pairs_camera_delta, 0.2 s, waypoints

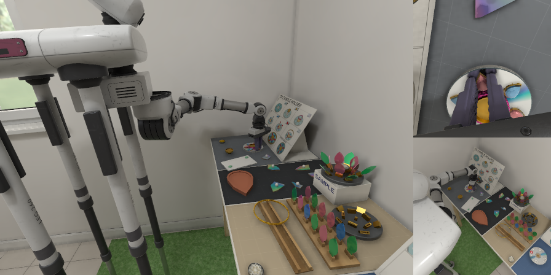R 300 53 1183, 8 92 39, -82 28 -49, 14. Base. Camera 546, -9 -92 -38

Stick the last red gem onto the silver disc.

position x=+0 y=+2 z=+1 rotation rx=-0.4 ry=-0.1 rz=+0.3 grip=+10
